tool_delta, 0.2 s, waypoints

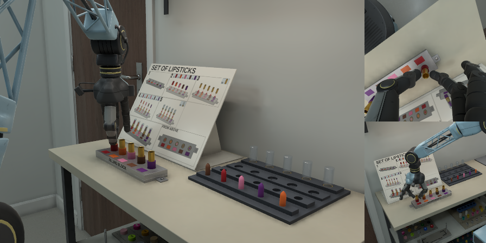R -204 260 1023, -1 100 7, -5 -7 100, 19, tips 0 -21 174, 30 95 176, 0 21 177, -30 94 176. Camera 327, 0 21 98, 100 0 0

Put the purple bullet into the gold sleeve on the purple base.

R497500468500500501504t500498501i500517491m500502501r500519489
